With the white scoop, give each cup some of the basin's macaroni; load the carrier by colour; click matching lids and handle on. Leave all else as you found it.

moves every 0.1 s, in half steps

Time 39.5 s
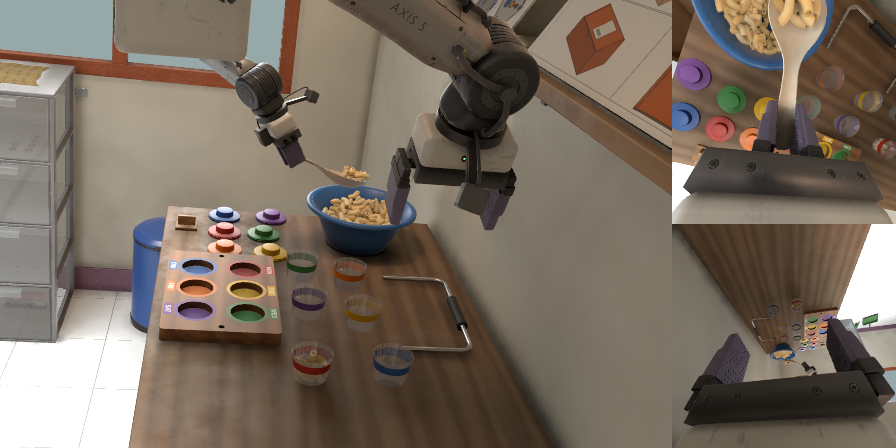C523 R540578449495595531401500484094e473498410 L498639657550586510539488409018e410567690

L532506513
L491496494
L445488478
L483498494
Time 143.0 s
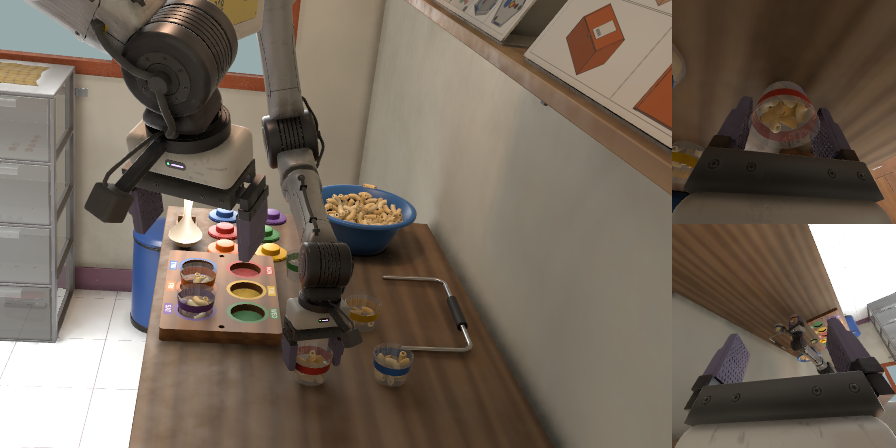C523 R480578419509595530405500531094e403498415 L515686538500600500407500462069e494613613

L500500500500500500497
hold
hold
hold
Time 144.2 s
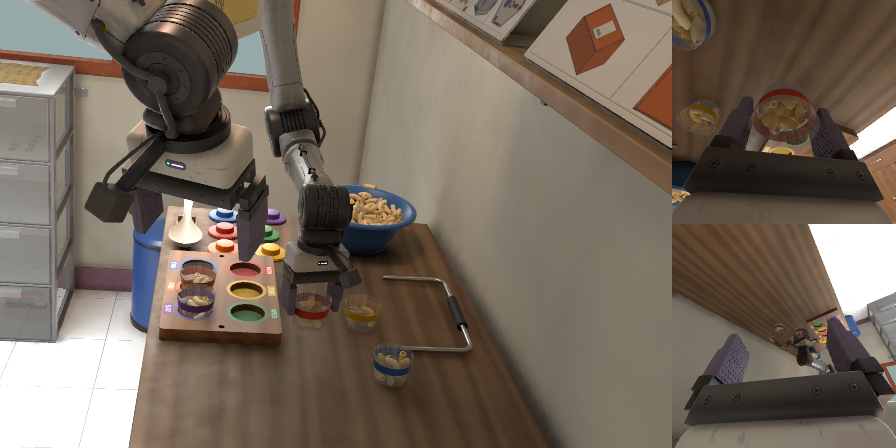C523 R480578419509595530405500531094e403498415 L511664548500600499407500462068e493611628

L456498595
L456500595
L456502595
L458502593
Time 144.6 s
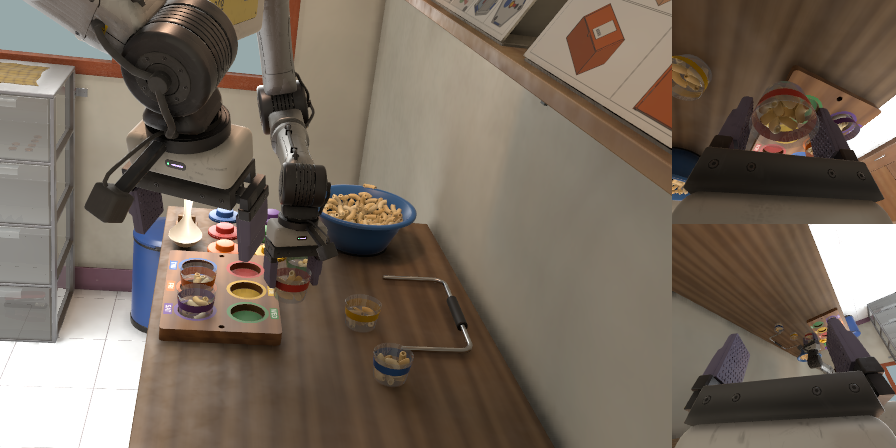C523 R480578419509595530405500531094e403498415 L501664569500600499407500462068e487606648

L458500595
L458500593
L456500593
L458500593
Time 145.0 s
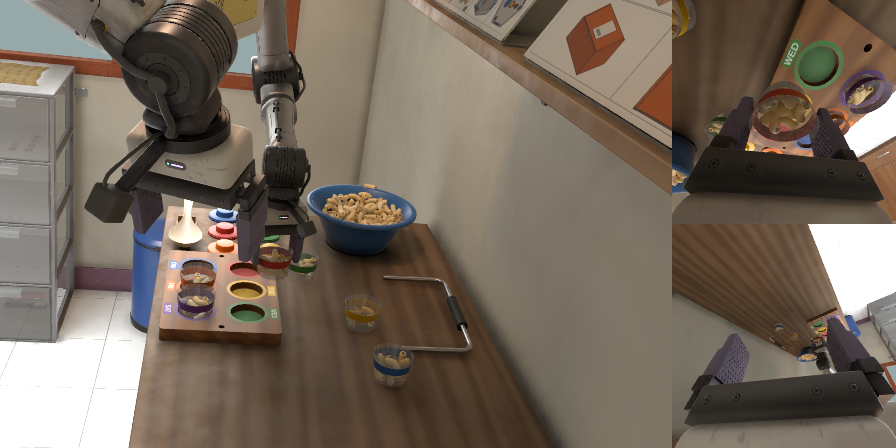C523 R480578419509595530405500531094e403498415 L492664589500600499407500462068e481596667

L458502595
L458502593
L459504590
L462510584
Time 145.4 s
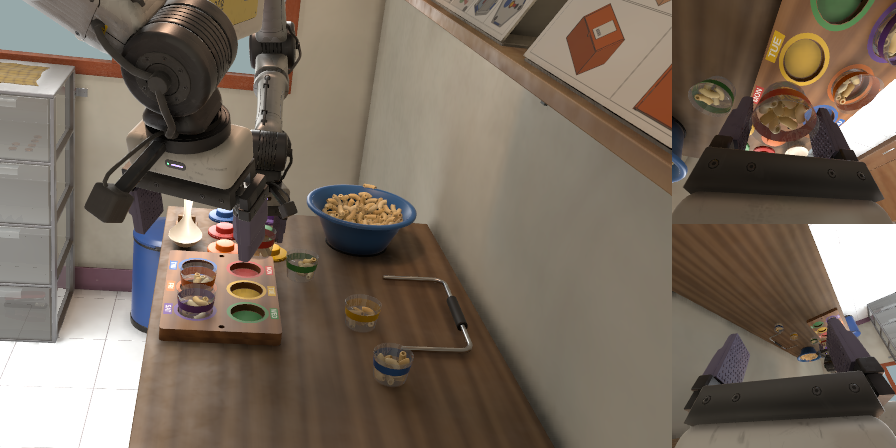C523 R480578419509595530405500531094e403498415 L483664609500600500407500462068e477581682

L473532560
L485552532
L494552509
L498540502
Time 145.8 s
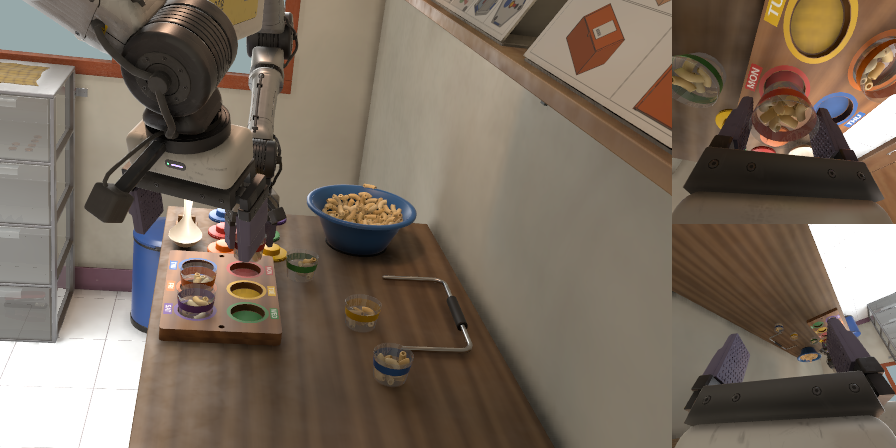C523 R480578419509595530405500531094e403498415 L479673618500600499407500462068e475579684

L500522502
hold
hold
hold
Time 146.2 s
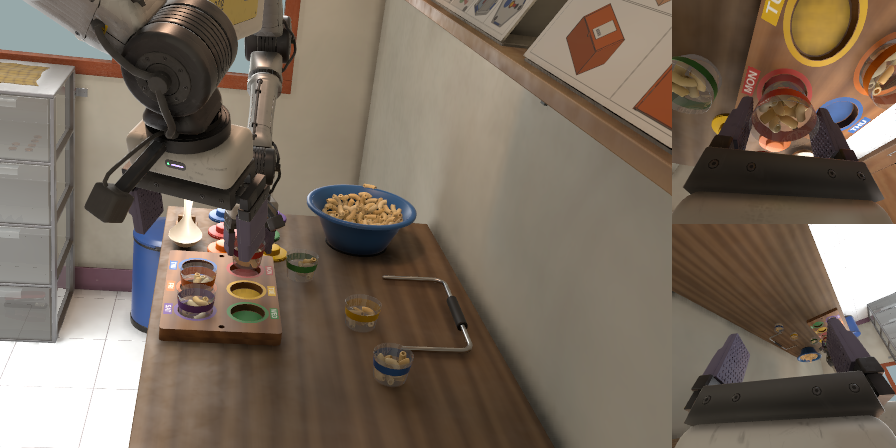C523 R480578419509595530405500531094e403498415 L479676618500600500407500462068e475580683

L500514500
L498528500
L498532500
L500526500500500500511e504512489
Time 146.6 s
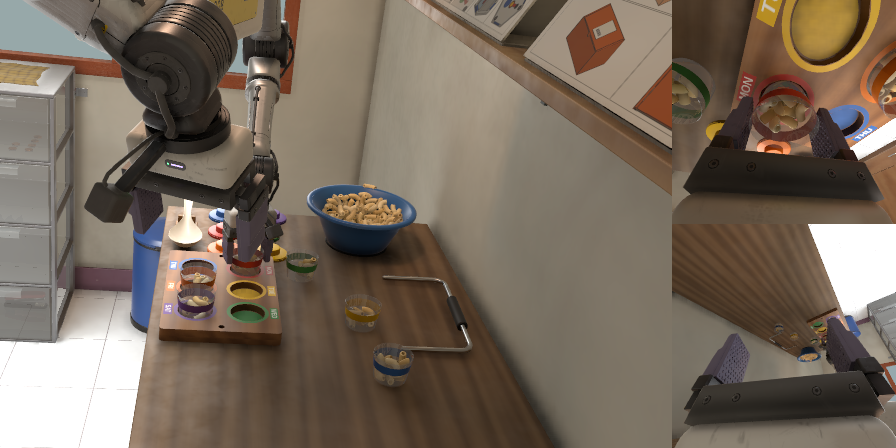C523 R480578419509595530405500531094e403498415 L479681618500600500407500462068e474583681

L500514500
hold
L498500502
hold
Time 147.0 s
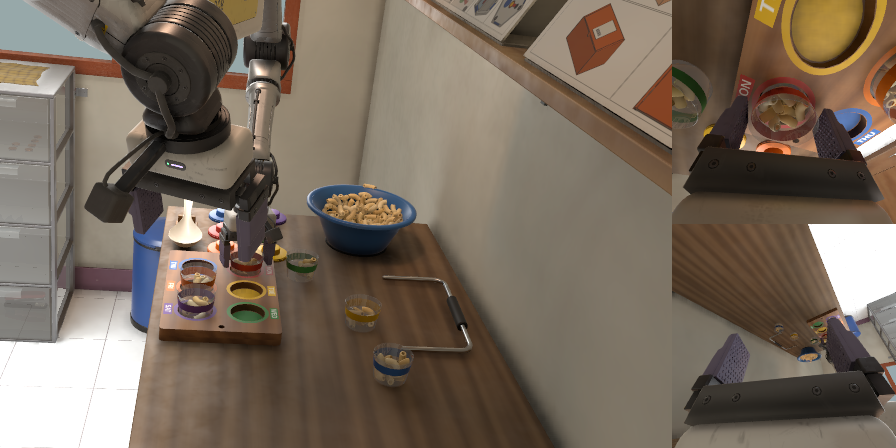C523 R480578419509595530405500531094e403498415 L479682618500600500407500462079e475583681

hold
hold
hold
L500482500
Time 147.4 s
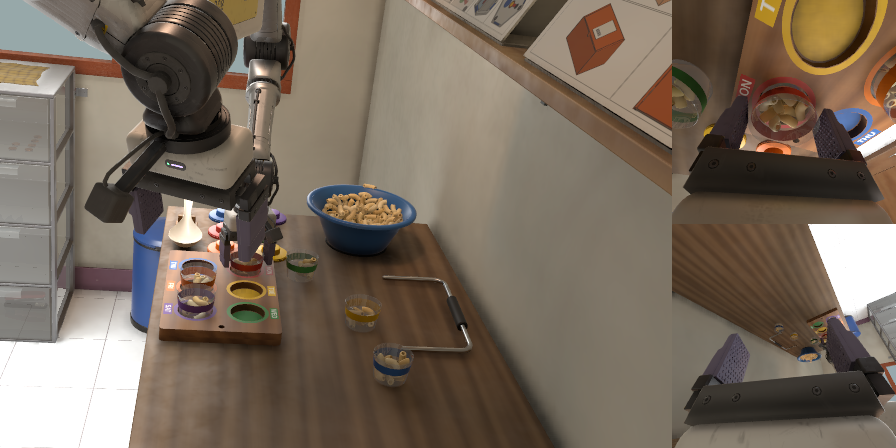C523 R480578419509595530405500531094e403498415 L479682618500600500407500462079e475583681

L504462501
L515444507500504500500
L532438515500508500508
L560458525500514500500
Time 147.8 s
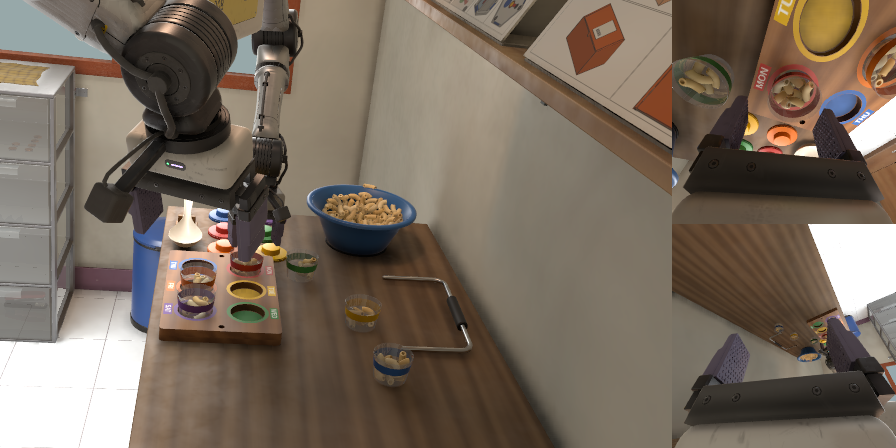C523 R480578419509595530405500531094e403498415 L483670620500600500406500466079e478577686

L583484533500522500500
L596496538500524500500
L592500539500524500500
L573518531500520500500
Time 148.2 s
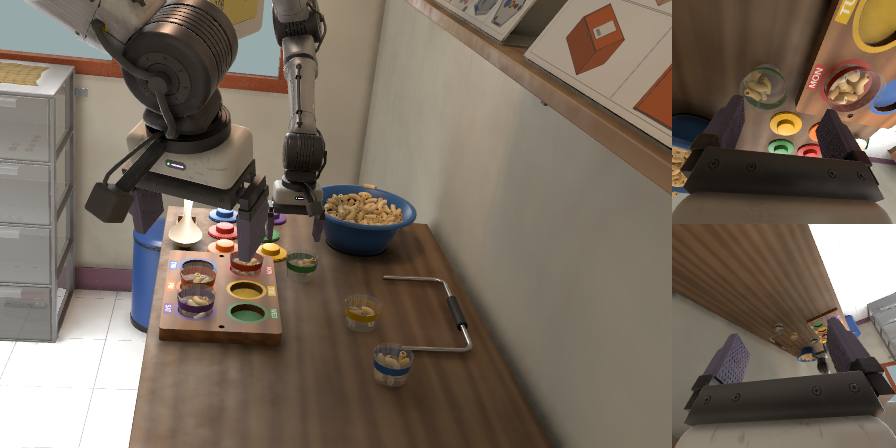C523 R480578419509595530405500531094e403498415 L503670629500600500401500483087e489570689

L549538520500514500500
L521544508
L505536503
L500520500
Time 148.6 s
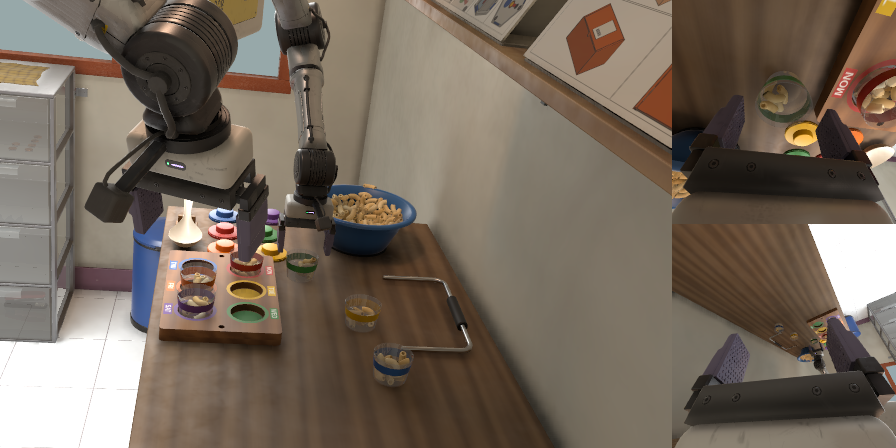C523 R480578419509595530405500531094e403498415 L507678630500600500401500487087e491573686

hold
hold
L500500502
L500502502500500500497
L500516502
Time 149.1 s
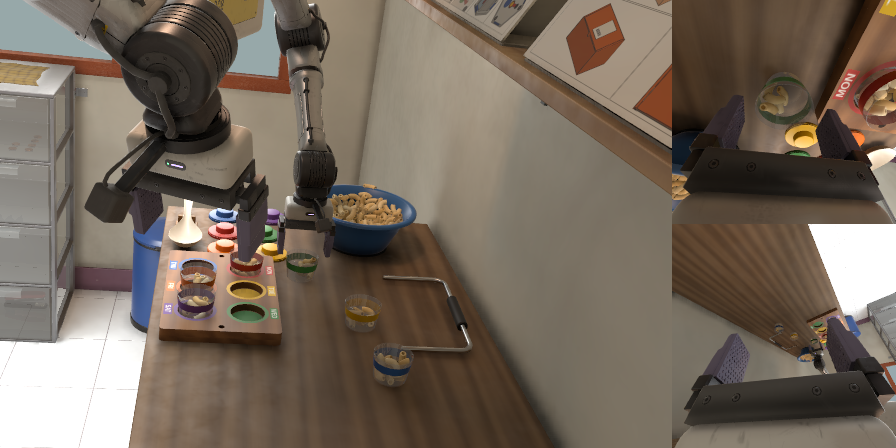C523 R480578419509595530405500531094e403498415 L507678630500600500401500487087e491574686

L500530502
L498534500
L500530500
L500518500
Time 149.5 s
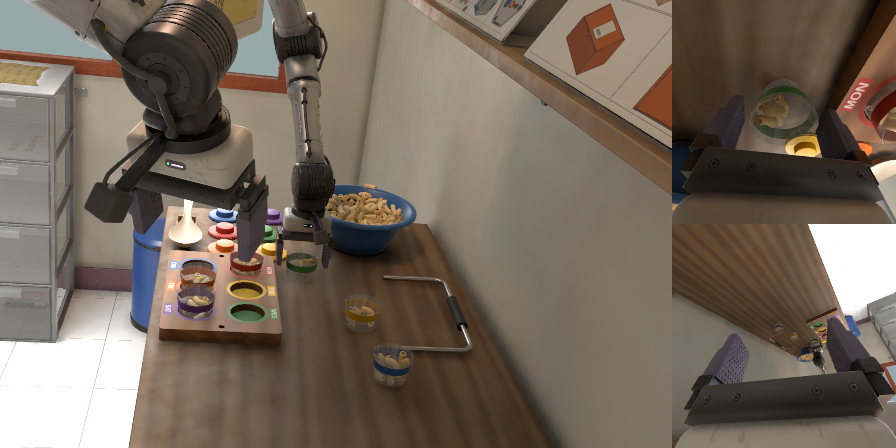C523 R480578419509595530405500531094e403498415 L507685631500600500401500487087e491578683

hold
L500500500500500500497
hold
L500500500500500500497
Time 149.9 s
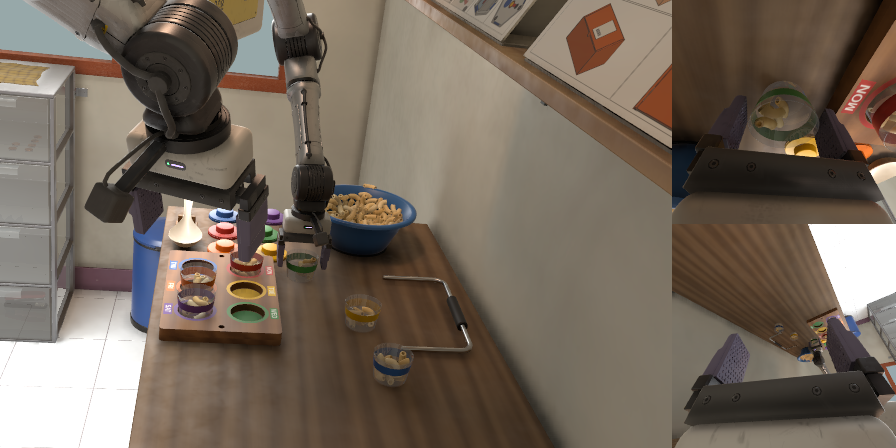C523 R480578419509595530405500531094e403498415 L507686631500600500401500487081e490579682

hold
L500500500500500500497
hold
L500500500500500500497
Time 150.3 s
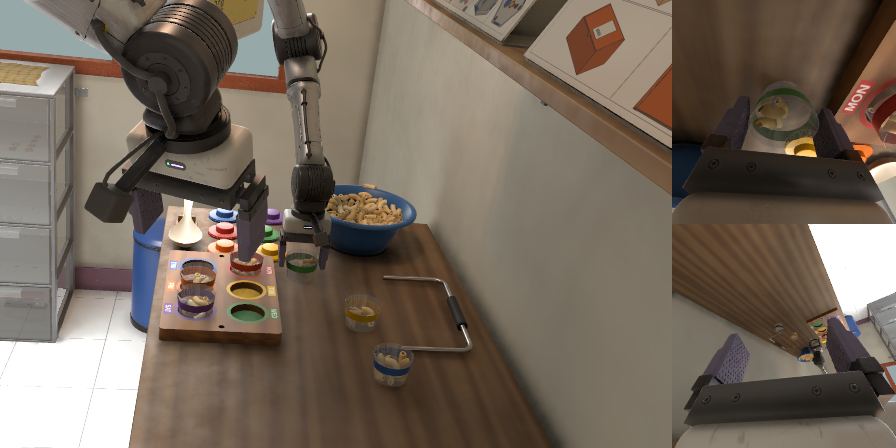C523 R480578419509595530405500531094e403498415 L507686631500600500401500487072e490579682

hold
L500500500500500500497
hold
L500500500500500500497
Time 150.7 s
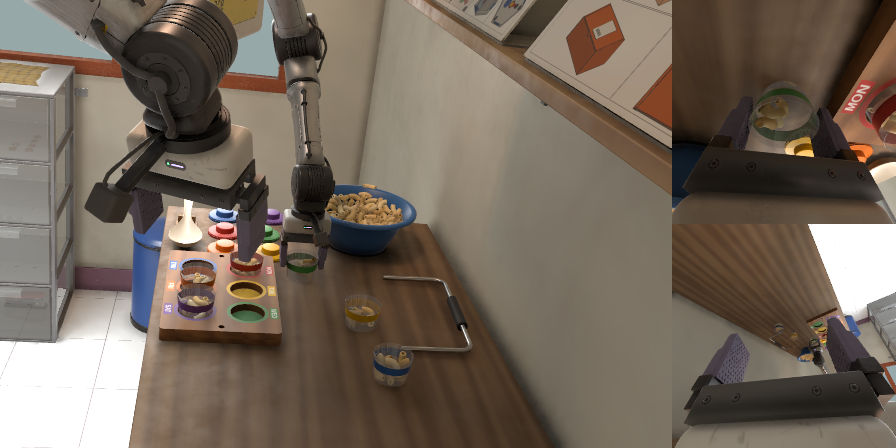C523 R480578419509595530405500531094e403498415 L507686631500600500401500487069e490579682

hold
hold
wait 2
L500480500
L500454500
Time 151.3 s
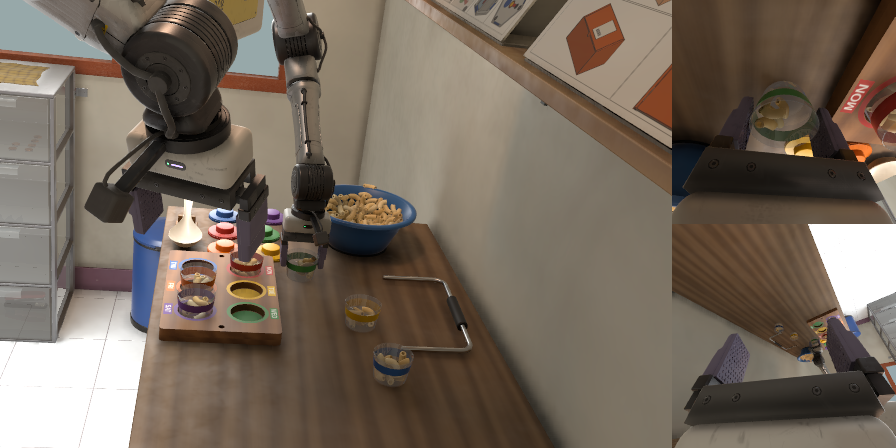C523 R480578419509595530405500531094e403498415 L507684630500600500401500487067e491578683

L500430500
L498416491
L485422464
L473440435
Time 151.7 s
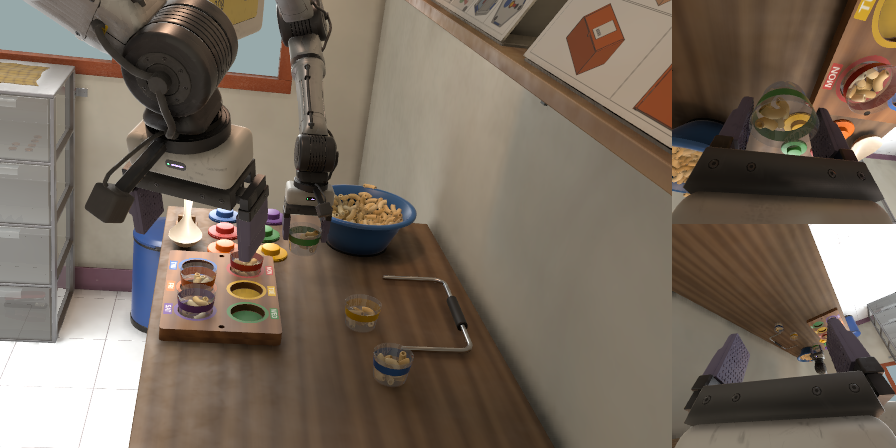C523 R480578419509595530405500531094e403498415 L506668628500600500401500487067e492569689

L463468411
L461490400
L458500397
L458500395e487576436
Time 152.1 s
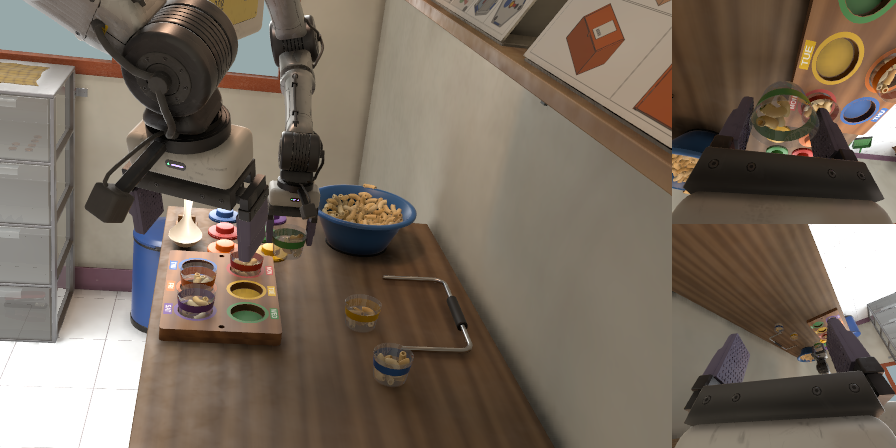C523 R480578419509595530405500531094e403498415 L498664607500600500401500487067e488582680

L458500397
L462500398
L459502400
L463508404
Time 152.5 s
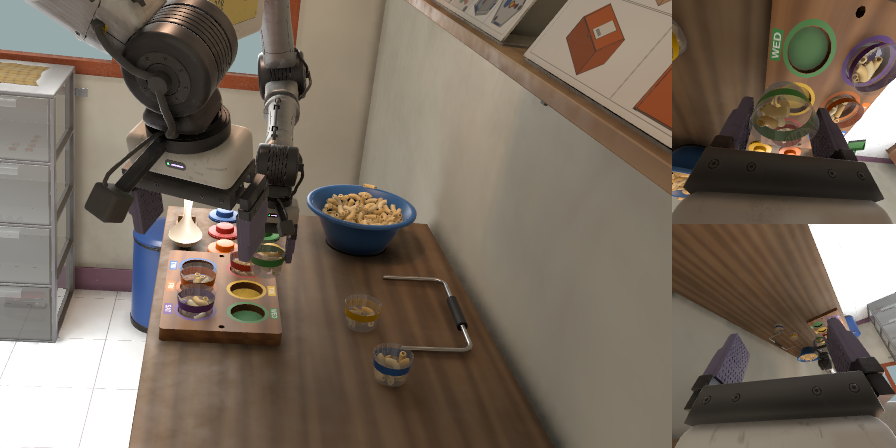C523 R480578419509595530405500531094e403498415 L489664585500600500401500487067e484597664

L472530429
L484552458
L493554484
L498542498
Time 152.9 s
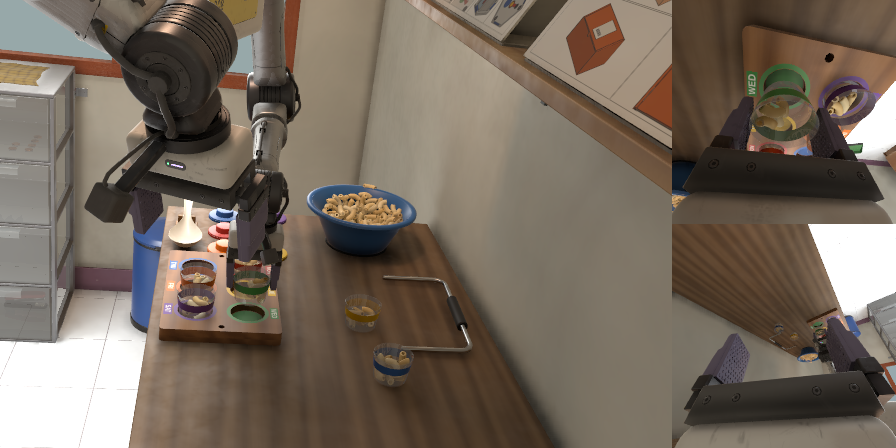C523 R480578419509595530405500531094e403498415 L485673574500600500401500487067e481604653

L500522500
hold
hold
L500500502
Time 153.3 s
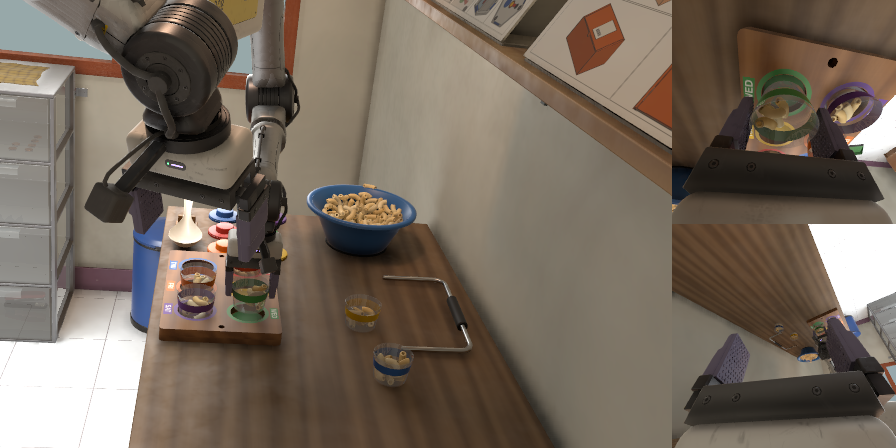C523 R480578419509595530405500531094e403498415 L485676574500600500401500487067e481605652

L500502502
L500514502
L500526502
L498530502
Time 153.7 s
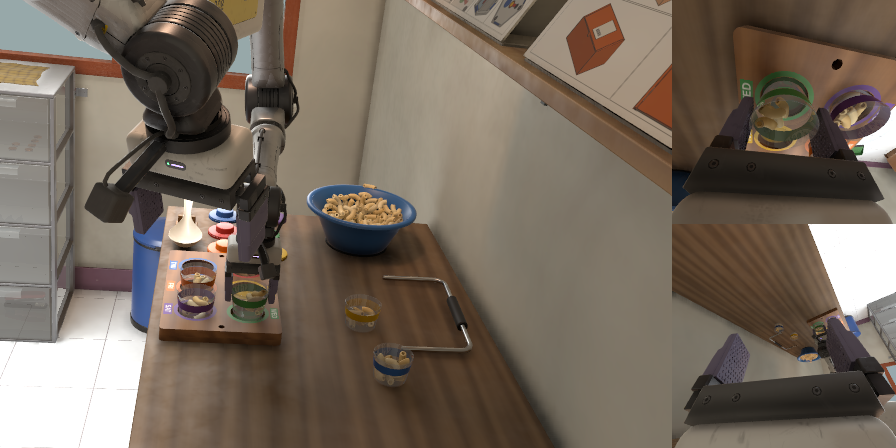C523 R480578419509595530405500531094e403498415 L485679575500600500401500487067e481605652

L500528502500500500511
L500518500
hold
L500500500
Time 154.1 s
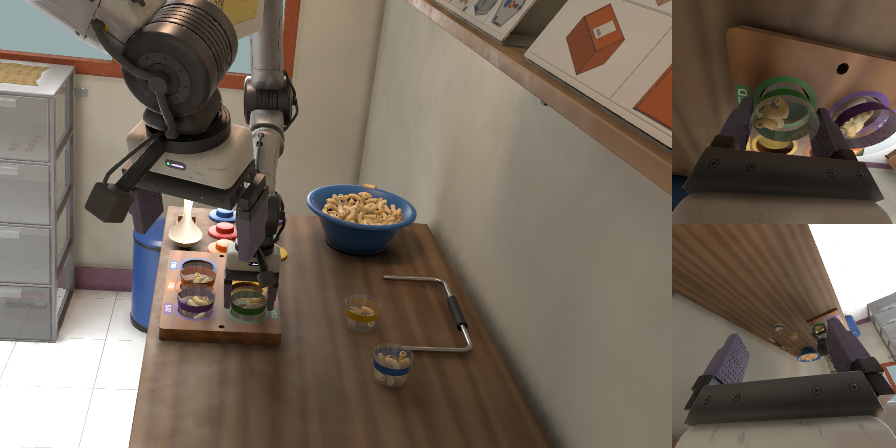C523 R480578419509595530405500531094e403498415 L484683575500600500401500487072e480606651

hold
hold
hold
hold
L500480500
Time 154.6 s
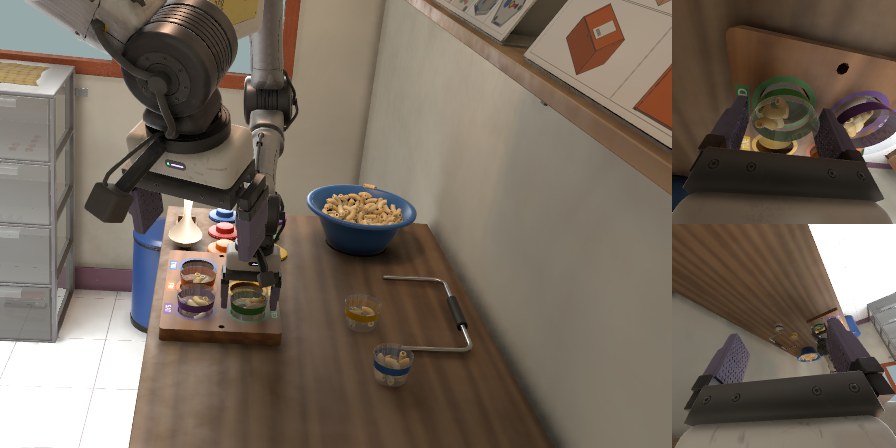C523 R480578419509595530405500531094e403498415 L484682575500600500401500487078e480606651

L502460500
L518444504
L537440508500500500508
L569460514e545484519
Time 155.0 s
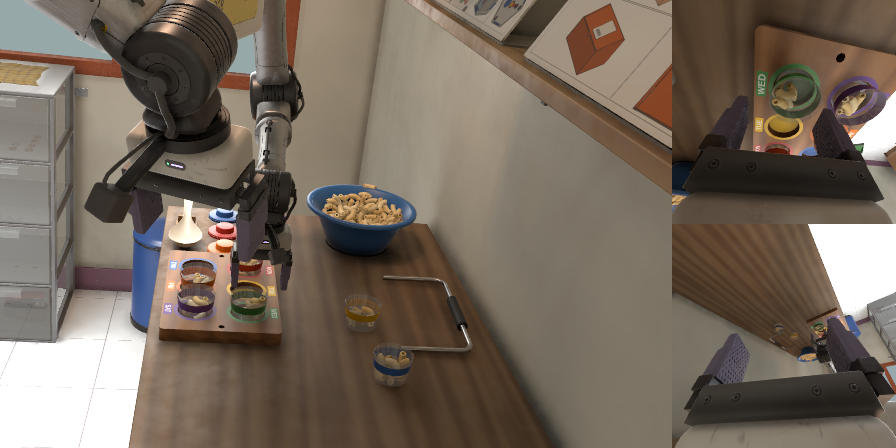C523 R480578419509595530405500531094e403498415 L490670576500600499401500487078e483604654

L592484519e556482514
L604496521e557482512
L601498523e553482509
L599498523e550482506
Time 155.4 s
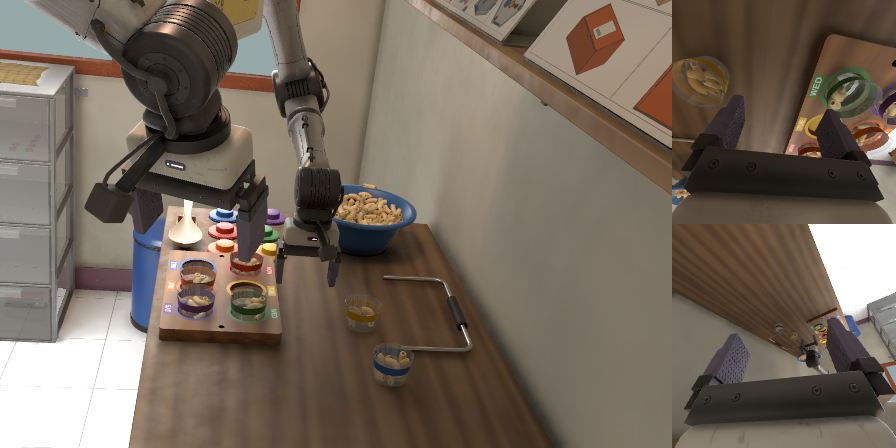C523 R480578419509595530405500531094e403498415 L512669581500600500401499487086e495600657

L603498523
L604498521
L598502520
L578520516
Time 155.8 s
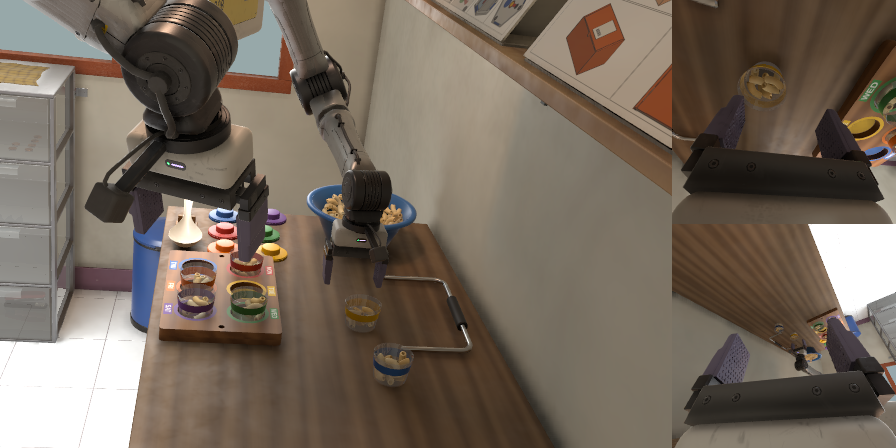C523 R480578419509595530405500531094e403498415 L533670585500600500401500487086e505596657

L555538511
L525542505
L508536502
L498522500
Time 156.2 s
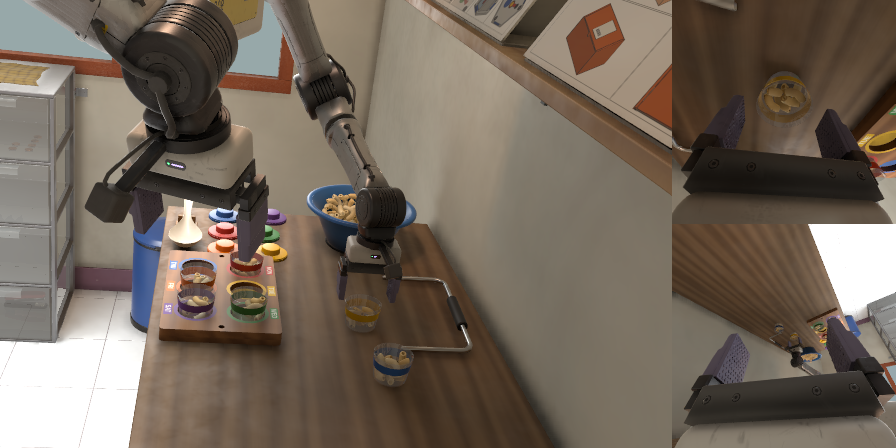C523 R480578419509595530405500531094e403498415 L538678586499600500401499487086e507597654

L498508500
hold
hold
L498516502500500500497
L498532502500500500496
